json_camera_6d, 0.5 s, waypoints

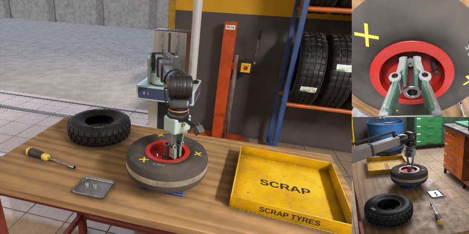R -2 118 896, -6 92 39, -71 24 -66, 9. Base. Camera 586, 5 -92 -39
{"arm": {"position": [-0.002, 0.118, 0.896], "rotation": [0.702, 0.314, -0.639, -0.710, 0.235, -0.664], "gripper": 0.009}, "base": [0.000, 0.000, 0.000]}

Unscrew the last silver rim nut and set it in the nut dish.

{"arm": {"position": [-0.001, 0.114, 0.894], "rotation": [0.945, 0.174, -0.276, -0.322, 0.349, -0.880], "gripper": 0.000}, "base": [0.000, 0.000, 0.000]}
